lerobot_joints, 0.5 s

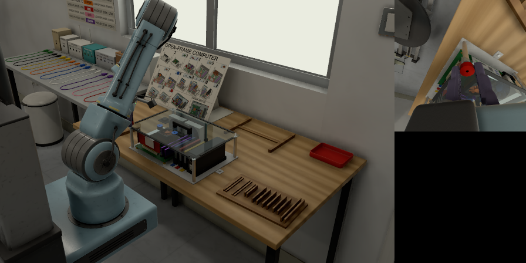R joints -3 40 51 121 -61 49 -61, 383 279 115, 0 0 -100, 71 70 0, 22. Torso joints 472. Base. Camera -356 -781 742, 64 62 -46, 70 -72 0
{"j1.pos": -3.0, "j2.pos": 39.9, "j3.pos": 51.1, "j4.pos": 120.9, "j5.pos": -61.1, "j6.pos": 49.2, "j7.pos": -61.3, "grip.pos": 30, "t1.pos": 472.3, "forward.pos": 0.0, "left.pos": 0.0, "turn_left.pos": 0.0}

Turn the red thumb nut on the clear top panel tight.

{"j1.pos": -13.8, "j2.pos": 35.0, "j3.pos": 37.3, "j4.pos": 119.8, "j5.pos": -46.9, "j6.pos": 42.5, "j7.pos": -7.0, "grip.pos": 23, "t1.pos": 472.1, "forward.pos": 0.1, "left.pos": -0.2, "turn_left.pos": 0.0}
